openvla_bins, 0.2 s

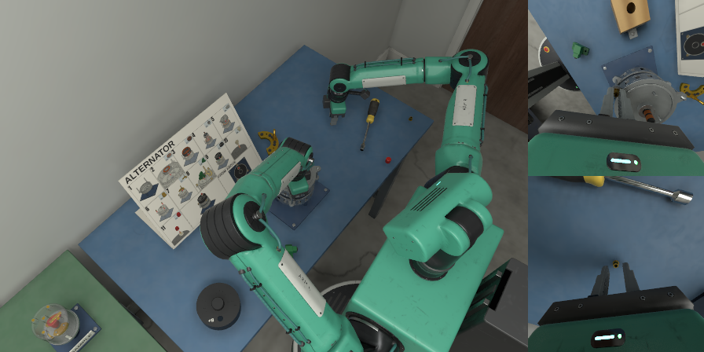R 249 -209 1582, 2 50 87, 5 86 -50, 26. L 84 48 1287, 3 50 87, -30 -82 48, 9. Camera 1306, -2 -50 -87

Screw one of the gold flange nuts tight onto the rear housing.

128 128 128 128 128 128 59 129 128 128 129 159 182 0
